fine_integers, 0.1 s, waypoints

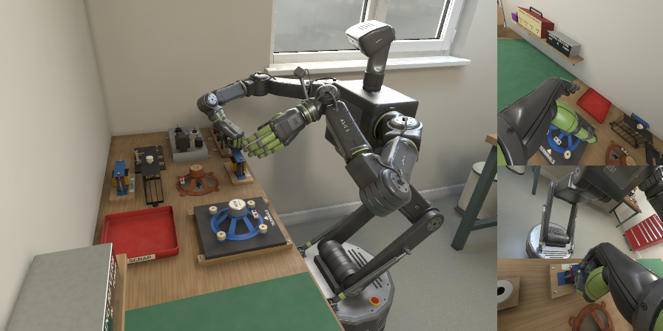R 461 -207 88, 0 1 -100, -82 57 1, 1, tips 17 35 106, 18 59 107, 7 43 74, -10 40 66, -21 39 60. L 499 173 322, 66 -51 -56, -61 -79 1, 96, tips 15 12 123, 21 -106 124, 4 -106 125, -13 -107 122, -28 -104 102. Base. Camera 751 971 698, -25 -84 -49, -96 28 2
46123,-20695,8762,14583,-27825,-153,60,1721,3519,10639,1830,5854,10748,663,4304,7369,-981,3995,6601,-2102,3938,5973,49917,17282,32150,23985,-8054,12747,9600,1504,1198,12309,2111,-10565,12424,399,-10618,12530,-1256,-10691,12154,-2816,-10436,10223,0,0,0

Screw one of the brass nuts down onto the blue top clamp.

46009,-20669,8743,20029,-24160,-22,233,1716,3163,10624,1822,5532,10736,659,4313,7388,-985,3994,6601,-2167,3948,5931,49910,17268,32185,23974,-8059,12766,9600,1502,1195,12310,2112,-10563,12425,399,-10616,12531,-1257,-10692,12153,-2816,-10435,10223,66,6,1
